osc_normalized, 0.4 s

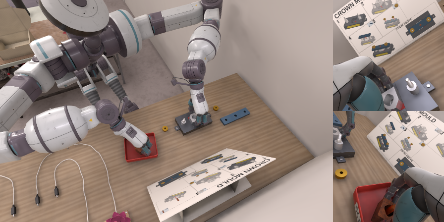R 619 -72 44, 0 0 -100, 95 30 0, 43, tips 22 25 153, 34 88 155, 8 88 154. L 664 235 52, -1 0 -100, -98 22 1, 43, tips 22 -24 153, 34 -87 155, 9 -87 155. Base. Camera 945 -183 854, -42 34 -84, 61 79 2

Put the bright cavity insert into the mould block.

[0.000, 0.000, 0.000, 0.001, -0.005, 0.000, 0.16, 0.001, -0.035, 0.001, 0.001, 0.036, 0.001, 0.001, 0.036, 0.001, -0.001, 0.001, 0.048, 0.000, 0.000, 0.000, 0.16, 0.001, 0.036, 0.001, 0.001, -0.038, 0.001, 0.001, -0.038, 0.002, 0.000, 0.000, 0.000]
